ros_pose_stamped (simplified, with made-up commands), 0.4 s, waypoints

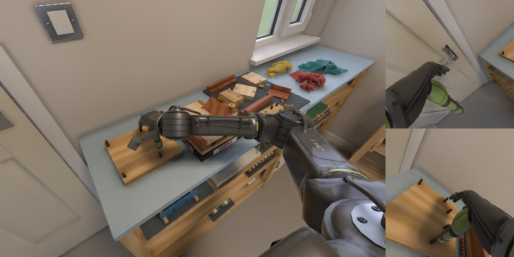R 539 -98 76, 28 5 -96, 94 18 29, 96, tips 15 -12 123, 24 106 124, 7 106 125, -10 40 66, -21 39 59. L 480 328 318, 0 0 -100, -100 0 0, 96, tips 15 12 123, 21 -106 124, 4 -106 125, -13 -107 122, -28 -104 102. Base. Camera 96 -36 513, 65 -33 -69, -45 -89 0
right_pose: {position: {x: 0.5394, y: -0.0981, z: 0.0763}, orientation: {x: 0.631, y: 0.762, z: 0.111, w: 0.094}}
right_gripper: {position: 0.0960}
right_thumb: {thumb_x: 0.0148, thumb_y: -0.0122, thumb_z: 0.1227}
right_index: {index_x: 0.0241, index_y: 0.1062, index_z: 0.1240}
right_middle: {middle_x: 0.0066, middle_y: 0.1064, middle_z: 0.1254}
right_ring: {ring_x: -0.0096, ring_y: 0.0400, ring_z: 0.0659}
right_little: {little_x: -0.0211, little_y: 0.0393, little_z: 0.0593}
left_pose: {position: {x: 0.4799, y: 0.3282, z: 0.3176}, orientation: {x: 0.707, y: -0.707, z: 0.000, w: 0.000}}
left_gripper: {position: 0.0960}
left_thumb: {thumb_x: 0.0151, thumb_y: 0.0120, thumb_z: 0.1231}
left_index: {index_x: 0.0211, index_y: -0.1057, index_z: 0.1242}
left_middle: {middle_x: 0.0040, middle_y: -0.1062, middle_z: 0.1253}
left_ring: {ring_x: -0.0125, ring_y: -0.1069, ring_z: 0.1215}
left_little: {little_x: -0.0281, little_y: -0.1044, little_z: 0.1022}
base: {forward: 0.0000, left: 0.0000, turn_left: 0.000}

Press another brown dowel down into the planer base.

right_pose: {position: {x: 0.5412, y: -0.0982, z: 0.0641}, orientation: {x: 0.631, y: 0.762, z: 0.111, w: 0.095}}
right_thumb: {thumb_x: 0.0155, thumb_y: -0.0125, thumb_z: 0.1226}
right_middle: {middle_x: 0.0066, middle_y: 0.1066, middle_z: 0.1253}
right_ring: {ring_x: -0.0097, ring_y: 0.0400, ring_z: 0.0658}
right_little: {little_x: -0.0209, little_y: 0.0392, little_z: 0.0593}
left_pose: {position: {x: 0.4796, y: 0.3283, z: 0.3177}, orientation: {x: 0.707, y: -0.707, z: 0.000, w: -0.001}}
base: {forward: -0.0001, left: 0.0002, turn_left: 0.000}
